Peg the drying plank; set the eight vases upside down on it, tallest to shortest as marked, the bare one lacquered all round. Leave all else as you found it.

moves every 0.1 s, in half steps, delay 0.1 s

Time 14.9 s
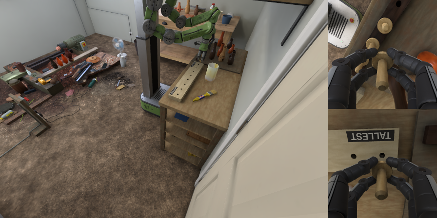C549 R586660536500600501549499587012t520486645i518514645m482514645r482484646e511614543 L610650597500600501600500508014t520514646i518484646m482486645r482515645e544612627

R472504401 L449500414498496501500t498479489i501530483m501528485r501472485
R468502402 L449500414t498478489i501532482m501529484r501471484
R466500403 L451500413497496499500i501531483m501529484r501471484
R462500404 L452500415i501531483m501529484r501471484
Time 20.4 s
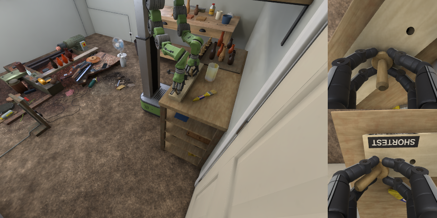C549 R526664436501600499548500588003t521488644i518507643m482507643r482482648e498610508 L559671495501600500598499519014t519515646i518484645m482485645r482515646e543611571

Lt500502500i500499500m500499500r500501500
R499498503 Lt500502500i500499500m500498500r500501500
Lt499503500i500498500m500498500r500502500
L497496504t499506500i500494500m500494500r500506500
L497482504t499508501i500493501m500492501r500508501
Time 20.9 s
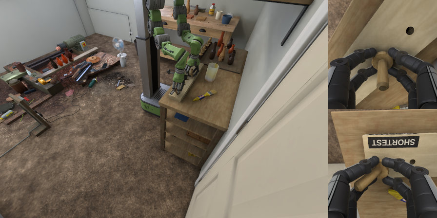C549 R526664436501600499548500588003t521488644i518507643m482507643r482482648e498610508 L559671495501600500598499519019t520517646i518482645m482483645r482517646e543611571

R500496504498500501500 L499460503t499506501i500494501
R500496504496500502500 L500440504t500502501i500498501m500497501r500502501
R498496505496500502500t498508496i499488494m499489495r499523489 L501432506
R498496505496500502500 L503438510t500499500i500501500
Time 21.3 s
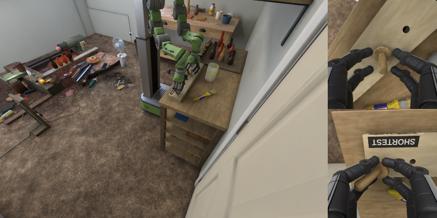C549 R526664436501600498548502588003t521488644i518507643m482507643r482482648e498611509 L559664495501600500598499519033t518524647i518476646m482476646r482524647e543610571

R500498504495500503500 L507452521500502500500m500501500
R501498502495500503500t498509495i499488494m499489495r499524488 L514470538
R502496504493500504500i499487494m499488495r499525488 L522486558500502500500
R500496504493500504500i499487494m499488495r499525488 L531498579502504499500
